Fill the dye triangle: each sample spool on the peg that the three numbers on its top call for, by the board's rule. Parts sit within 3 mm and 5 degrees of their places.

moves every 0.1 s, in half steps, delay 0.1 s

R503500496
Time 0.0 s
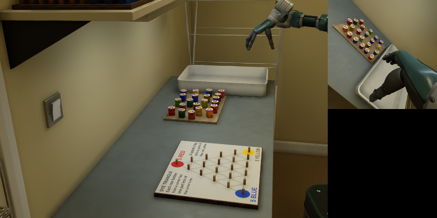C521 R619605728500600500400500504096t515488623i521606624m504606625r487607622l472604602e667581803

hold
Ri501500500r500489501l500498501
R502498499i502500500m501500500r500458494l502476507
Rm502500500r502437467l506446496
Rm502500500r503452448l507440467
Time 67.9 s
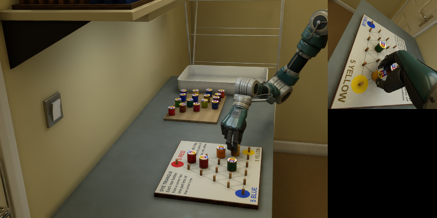C521 R563658569497600496445495417025t514527624i524567625m506567625r490543556l478542551e623635655

R504496500500502500500t500499500i500502500m500502500
R504480500t500498500i500502500m500502500
R501460502500502500500t500497500i500503500m500503500
R489436522498510501500t501495500i500504500m500504500r500499504l500498503e484492499
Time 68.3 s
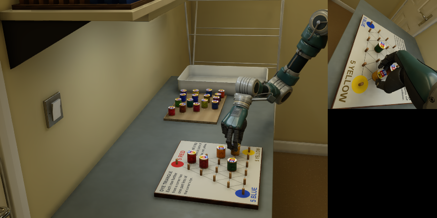C521 R564656569497600496444495417030t514525624i524569625m506570625r490543556l478542551e623636655

R479424542500518500500i500504500l500499503e483490506
R467422567500524500500r500498506l501498506
R457430583500524500500r500500504l501500503
R452440595500524500500r500501503l500500503
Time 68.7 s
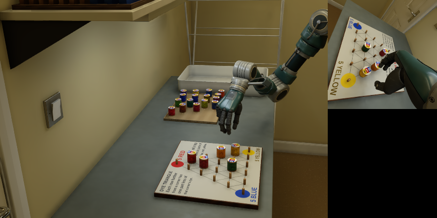C521 R558642579496600496434495425038t515520624i524573625m506573625r490541562l478540556e620633656

R451444597500522500500r500500502l500500502
R452450599500524500500
R450454600503524501500r500499501
R450462603503524501500r500499501l500500501
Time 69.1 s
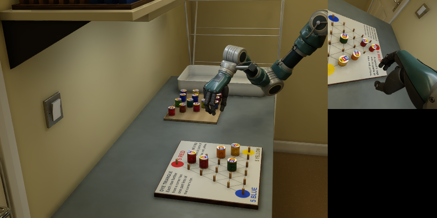C521 R548632598496600496423494437038t515520624i524573625m506573625r490541564l478540558e617629665

R446470604500524500500r500499501
R447482606500524500500r500499501e501486529
R447490606500522500500r500500501l501499501e501488524
R447502606503522501500
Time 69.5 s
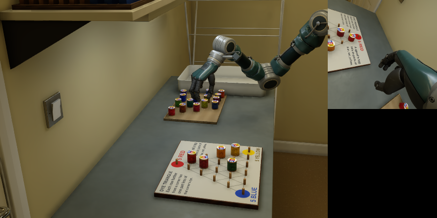C521 R536626619495600497414494450038t515520624i524573625m506573625r490540565l478540559e615625672

R447512606503524501500
R447522606501524502500
R449532605500524500500
R450540603500524500500
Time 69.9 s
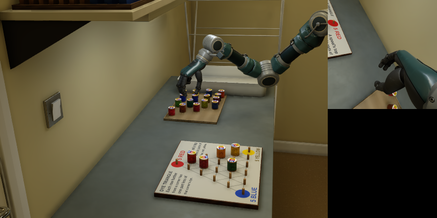C521 R525630641495600498407495464038t515520624i524573625m506573625r490540566l479539560e616623676

R452544599501524502500
R453550596501524502500
R454554594503524501500
R458554585503524501500
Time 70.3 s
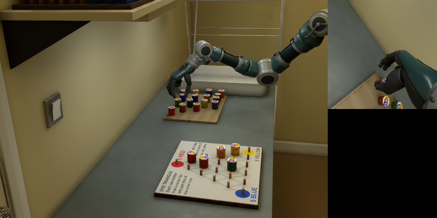C521 R514639660495600498402495480038t515520624i524573625m506573625r490540566l479539560e616622678

R464550570501524502500
R476540549501520502500
R486528530501514502500
R496516513
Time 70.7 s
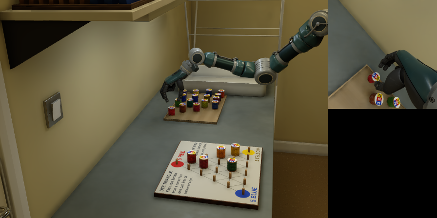C521 R507649674495600499400495495038t515520624i524573625m506573625r490540566l479539560e614620678

hold
hold
hold
R503514496
R502530495
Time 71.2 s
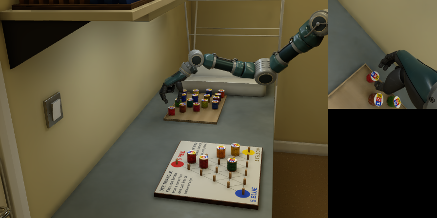C521 R507650675495600500400495496038t515520624i524573625m506573625r490540566l479539560e614620677

R503540496500502500500
R502534499
R504526500
R504516500
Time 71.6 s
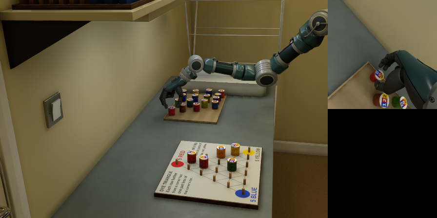C521 R506657674495600500400495497038t515520624i524573625m506573625r490540566l479539560e615622676

R504508500
R502502499
hold
hold
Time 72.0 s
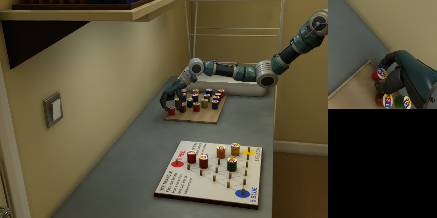C521 R506660674495600500400495497038t515520624i524573625m506573625r490540566l479539560e615623675

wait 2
R503496501500498500500t500502500i500497500m500498500
Rt500508500i500492500m500492500
R504498500500498500500t500511500i500489500m500489500
R504500500500498500500t500501500i500499500m501500500
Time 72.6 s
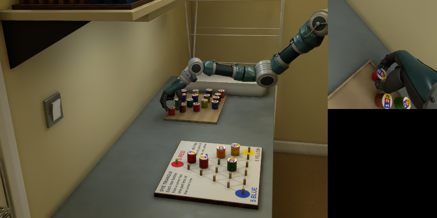C521 R506660674495600500400495496028t515525624i524568625m506568625r490540566l479539560e615622675

R504498498500496500500t501505499i499499499m500500499r500500499l500500499
R503496501t501511497i499497498m500497498r500500497l500500497
R502480499t501513497i499494498m500494498l501500497
R504458498t500507498i499496499m500496499r500500497
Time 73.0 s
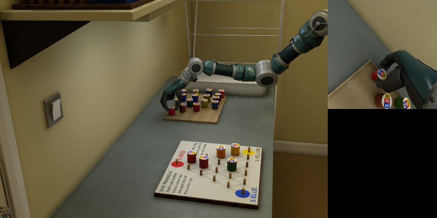C521 R506659674495600500400495494025t515527624i524567625m506568625r490540564l479539558e615622676

R503428494501494502500i499495499m500495499r500500497l501501497
R504412482500488500500
R503420449500486500500t501508499r500500497l500500498
R504448412500486500500m500496499r500500497l500500498
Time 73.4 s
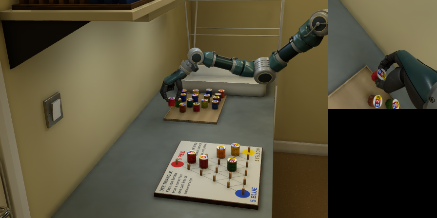C521 R506646672495600500401495489025t515526624i523566625m506567625r490540561l479540554e613619678

R504474390500484500500
R505490383500484500500
R505496383500486500500t500509498r500501498l500501499
R505498383498486501500
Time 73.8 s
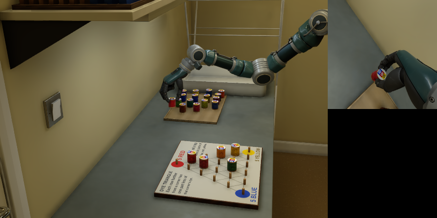C521 R507641650495600500402495479025t515527624i523566625m506567625r491540558l479540553e610619674

R505498383498486501500
R505498383498484501500i500496500r499501499l500501499
R505498383500484500500
R505498383500486500500
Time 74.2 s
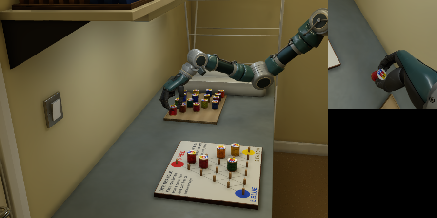C521 R507641627495600499405495469025t515527624i524566625m506567625r490541556l478541551e606621664

R505498383500486500500r500502499
R505498383498486501500
R506498385498486501500
R506498385498486501500
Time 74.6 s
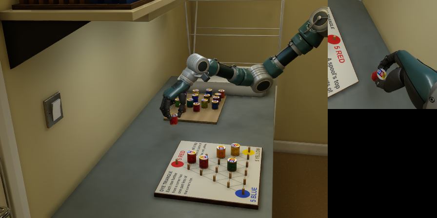C521 R508641606495600499408495461025t515527624i524566626m506567625r490543556l478542551e602621653

R506498385500484500500
R505498383500484500500
R505498383500486500500
R504498385498486501500
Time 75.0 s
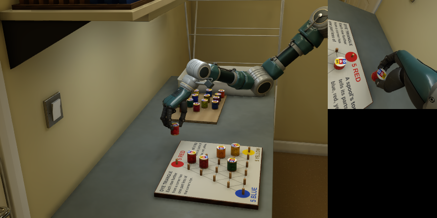C521 R508641580496600498413495451025t515527624i524566626m506567625r490543555l478542551e598619639

R504498394498486501500
R504500408498486501500t501510497
R505502432500488500500t501512497i499495498m499495498
R504502455501490502500t501511497
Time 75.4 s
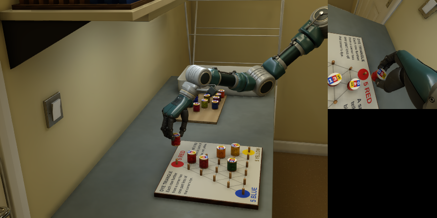C521 R509641559496600497418495443025t515527624i524566626m506567625r490543555l478542551e595614624

R503502480
R505500493498498501500
hold
hold
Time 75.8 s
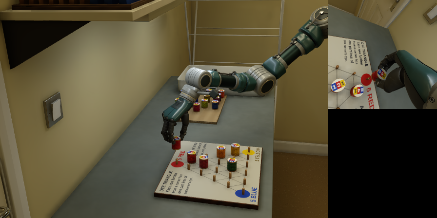C521 R509642555496600497420495440024t515527624i524566625m505567625r490543555l478542551e595612620

R503498501
R502510499
R503528496
R504542495
R504542498
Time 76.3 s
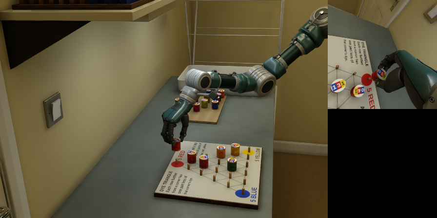C521 R509644555496600497420495440024t515527624i524566625m505567625r490543555l478542551e595612620

R503538501
R503534501
R504528500
R504524500
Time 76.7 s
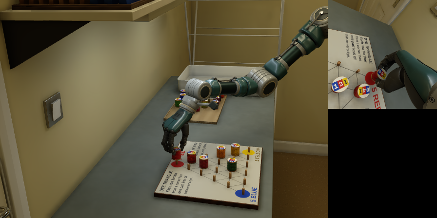C521 R509653555496600497420495440024t515527624i524566625m505567625r490543555l478542551e596614620

R504518500
R504514500
R504508500
hold
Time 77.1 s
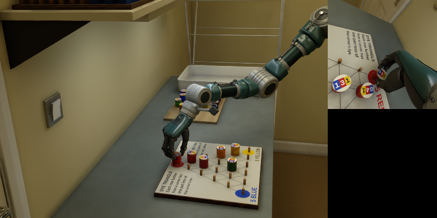C521 R509657554496600497420495440024t515527624i524566625m505567625r490543555l478542551e597615619

hold
R503498501500502500500t500508498i500496499m500496499
Rt500503500i500499500m500499500
R503498501500502500500t500499500i500501500m500501500
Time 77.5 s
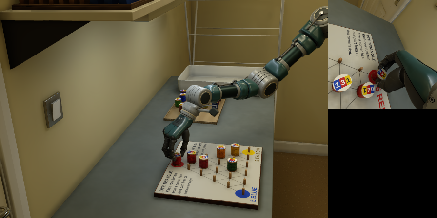C521 R509658555496600497420495440024t515527624i524566625m505567625r490543555l478542551e597615619

R503496501500502500500t500499500i500501500m500501500
R503480501t500498500i500502500m500502500
R505458504501502502500t500498500i500503500m500502500
R508434525501508502500t500496500i500504500m500504500
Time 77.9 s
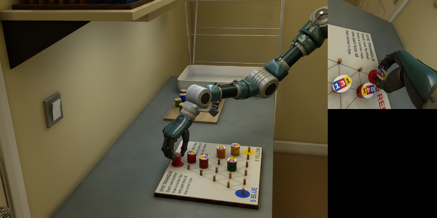C521 R509657555496600497419495441028t515525624i524568625m505569625r490543555l478542551e597615619

R515426551500514500500t500496500i500504500r500498504l500498502
R520426578500516500500l501497503
R524432594500518500500m501501500r500498507l500499504
R525438604500518500500l500500503
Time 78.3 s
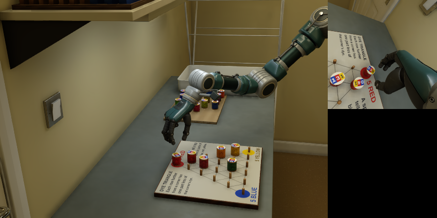C521 R511644563495600497415494448036t515521624i524573625m505573625r490541559l478540553e598617626

R527442608500518500500r500500504l500500502e511516564
R527448610501518497500t500499500r500500502l500500502
R528452611501518497500r500500502
R527458614502518499500r500500502l501500502
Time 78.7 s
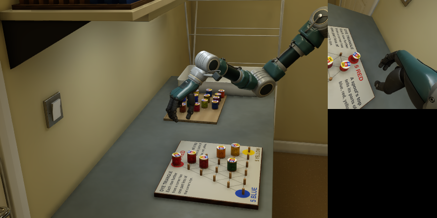C521 R515632584494600498409494459037t515521624i524573625m506573625r490541564l478539556e600621640

R528464619500516500500
R528474619500516500500l500500502
R528482620500518500500
R530494619502518499500l500500501
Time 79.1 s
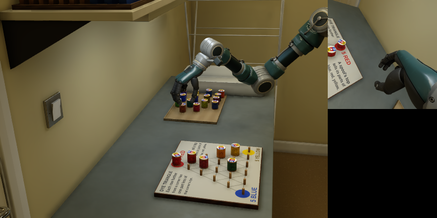C521 R520625608494600498405494470038t515520624i524573625m506573625r490541566l479539559e604623655

R530502619501518497500
R529512618501518497500
R528520616502518499500
R528530616502518499500
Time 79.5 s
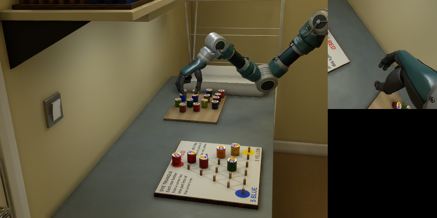C521 R525625632495600499402495482038t515520624i524573625m506573625r490541566l478539559e612625667

R527536614500518500500
R527544612500518500500
R527548610501516502500
R527552608502518499500
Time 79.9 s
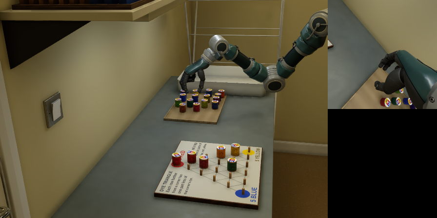C521 R530632655495600499400495495038t515520624i524573625m506573625r490541566l478539559e624629675

R526554603502518499500
R524556594502518499500
R521552579501516502500
R515542555501514502500
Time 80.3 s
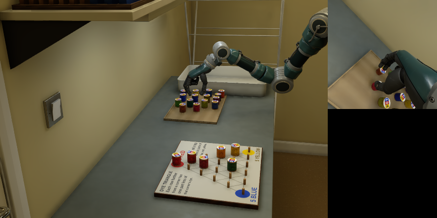C521 R535643676495600500400495507038t515520624i524573625m506573625r490541566l478539559e635632678

R510530533500512500500
R506516515
hold
hold
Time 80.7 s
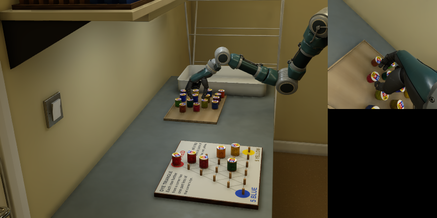C521 R537650684495600500401495515038t515520624i524573625m506573625r490541566l478539559e640633678

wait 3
R501498497
hold
R501498497
hold
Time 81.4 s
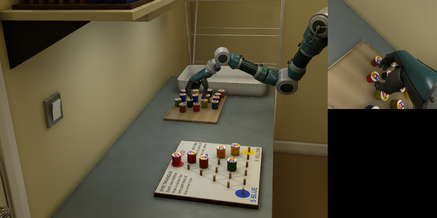C521 R536650684495600501401495514038t515520624i524573625m506573625r490541566l478539559e640633678

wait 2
R502514499
R500532500
R502542499
R502538499
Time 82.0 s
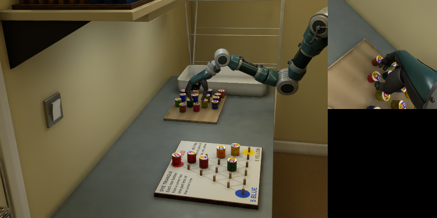C521 R536653684495600501401495514038t515520624i524573625m506573625r490541566l478539559e640634677

R504528498
R502520499
hold
R502502499
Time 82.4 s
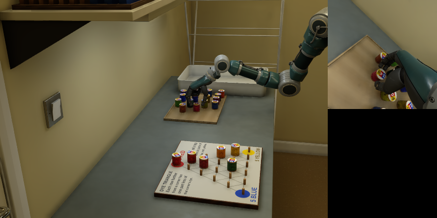C521 R536659684495600500401495514038t515520624i524573625m506573625r490541566l478539559e642635676

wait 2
Rt500505500i500495500m500495500
R503498501500498500500t500511500i500489500m500489500
Rt500506500i500494500m500495500
R502498499501496502500t501504499i499499499m500499499r500500499l500500499
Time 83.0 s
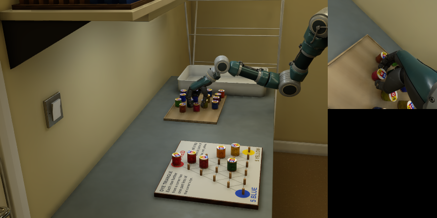C521 R536660684495600500401495514028t515525624i524568625m506568625r490541566l478539559e642635676

Rt501510497i499498499m500498498r500500497l501500498
R502496499500498500500t501514497i499495499m500495498l501500497
R502480499t501512497i499494499r500500497
R502458499500498500500t501512497i499492498m499492498r500500497l500500498
